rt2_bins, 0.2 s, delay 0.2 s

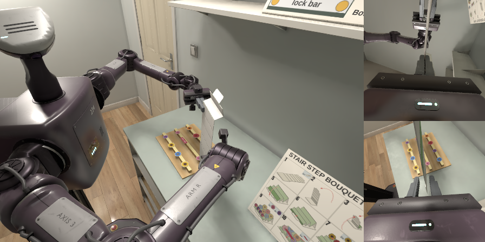R 517 20 242, -16 75 -64, 98 18 -3, 24. L 500 139 384, 17 -98 1, 98 17 -3, 1. Base. Camera 416 -489 787, 0 81 -59, 100 -3 -4

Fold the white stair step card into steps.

0 128 128 128 128 128 128 254 128 128 128 128 128 128 255 128 128 128
